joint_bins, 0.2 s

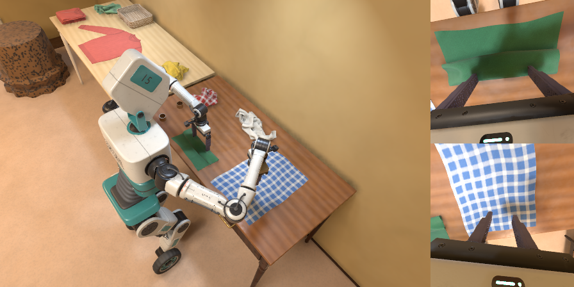R joints 75 67 -60 100 -93 107 51, 441 -386 932, 0 0 -100, -33 -94 0, 50. L joints 99 17 -110 97 -84 72 -104, 431 40 815, 1 0 -100, 3 100 0, 128. Torso joints 303. Base. Camera -217 -845 2118, 42 49 -77, 78 -62 3

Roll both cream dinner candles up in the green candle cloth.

128 128 128 128 128 128 128 100 129 129 128 133 127 128 132 255 128 128 128 128
